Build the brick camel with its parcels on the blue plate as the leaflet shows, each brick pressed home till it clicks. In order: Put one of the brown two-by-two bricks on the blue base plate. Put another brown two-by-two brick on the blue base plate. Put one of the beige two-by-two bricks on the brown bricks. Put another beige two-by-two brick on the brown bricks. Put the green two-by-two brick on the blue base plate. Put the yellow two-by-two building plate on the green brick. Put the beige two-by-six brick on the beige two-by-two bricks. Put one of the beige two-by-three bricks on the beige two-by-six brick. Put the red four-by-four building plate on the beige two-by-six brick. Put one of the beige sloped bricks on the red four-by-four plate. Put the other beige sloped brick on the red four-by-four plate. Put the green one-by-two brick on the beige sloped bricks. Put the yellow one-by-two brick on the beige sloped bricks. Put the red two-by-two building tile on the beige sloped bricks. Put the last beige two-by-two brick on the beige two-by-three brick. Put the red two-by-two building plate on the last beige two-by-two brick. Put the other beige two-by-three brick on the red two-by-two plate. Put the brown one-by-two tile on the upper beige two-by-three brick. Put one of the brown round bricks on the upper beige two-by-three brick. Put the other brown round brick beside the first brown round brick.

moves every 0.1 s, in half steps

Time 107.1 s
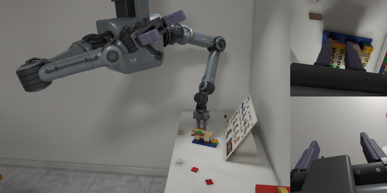C520 R515509412557477421429536439094e397543450 L572692601500600500586500449030e605561636

hold
hold
hold
L500498500
L499484498
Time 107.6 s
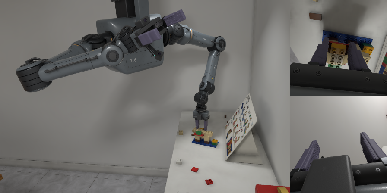C520 R515508412557477421429536439094e397543450 L572691601500600500586500449043e605561636

L499466493500500500507
L491456469500502500500
L481454444500504500500
L473466420500504500500
L470480409500504500500
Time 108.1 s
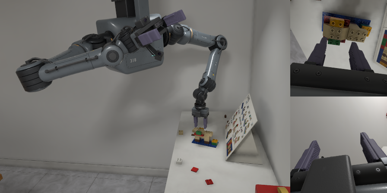C520 R515508412557477421429536439094e397543450 L568681587500600499584500446050e607559634

L468496403500504500500
L469510405502504499500
L469520405501504502500e496562404
L469526408501504502500e491556403
L470530409500504500500e483554407
